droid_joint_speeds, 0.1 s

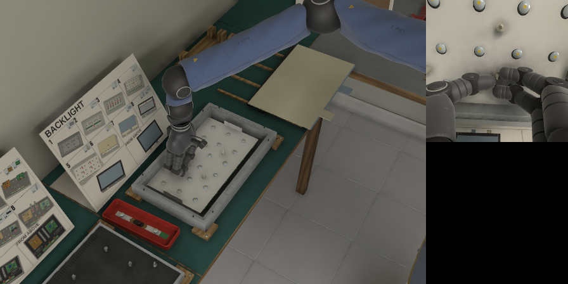R joints 87 16 -111 70 -68 5 55, 894 -63 26, -1 0 -100, -1 100 0, 0, tips 0 -14 159, 15 12 162, -15 4 157. Torso joints 761. Base. Camera 235 790 1304, 37 -57 -74, -84 -54 0

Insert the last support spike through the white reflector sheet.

[0.02, 0.01, 0.01, 0.03, -0.01, 0.00, 0.01, 1.00, 0.000, -0.012, 0.003, 0.000, 0.000, 0.000, 0.000, 0.010, 0.002, 0.001, 0.000, 0.000, 0.00]
